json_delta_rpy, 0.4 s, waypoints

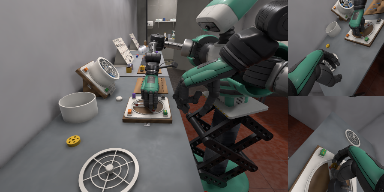R 420 78 906, -1 0 -100, 26 97 0, 12, tips 15 34 124, 23 61 124, 6 61 124, -10 40 63, -21 39 57. L 366 357 1048, 0 -1 -100, -82 58 0, 24, tips 15 -27 124, 24 -67 125, 6 -66 125, -10 -41 66, -21 -39 60. Camera 523 656 1237, -9 -90 -43, -99 11 -1

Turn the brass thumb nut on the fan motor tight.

{"right": {"position": {"x": 0.6, "y": 1.5, "z": 0.1}, "rotation": {"roll": -0.3, "pitch": 0.0, "yaw": -44.9}, "grip": 0.00, "thumb": {"thumb_x": 2.2, "thumb_y": 20.3, "thumb_z": -8.0}, "index": {"index_x": -1.4, "index_y": -9.0, "index_z": -2.9}, "middle": {"middle_x": 0.0, "middle_y": -8.9, "middle_z": -4.0}, "ring": {"ring_x": 0.1, "ring_y": -0.1, "ring_z": -4.7}, "little": {"little_x": 0.6, "little_y": 0.1, "little_z": -2.9}}, "left": {"position": {"x": 0.2, "y": 0.6, "z": -0.2}, "rotation": {"roll": -0.1, "pitch": 0.0, "yaw": 0.7}, "grip": 0.26, "thumb": {"thumb_x": 0.2, "thumb_y": 0.6, "thumb_z": 0.0}, "middle": {"middle_x": 0.0, "middle_y": -0.4, "middle_z": 0.0}, "little": {"little_x": 0.0, "little_y": -0.3, "little_z": -0.3}}}
